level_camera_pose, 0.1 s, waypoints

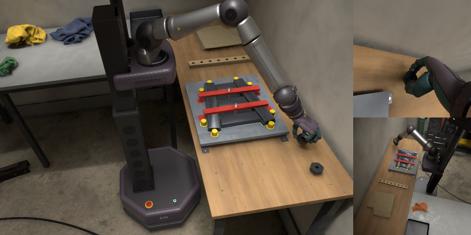R 470 902 783, 0 100 0, 93 0 -38, 43, tips 15 19 124, 24 76 125, 6 77 125, -10 40 59, -21 40 53. Base. Camera 1804, -4 70 72, 100 6 0
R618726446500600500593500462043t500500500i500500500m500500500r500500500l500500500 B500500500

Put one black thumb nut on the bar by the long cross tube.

R608718452500600500592500462029t502516497i499491499m500491498r500501499l500501499 B501501500
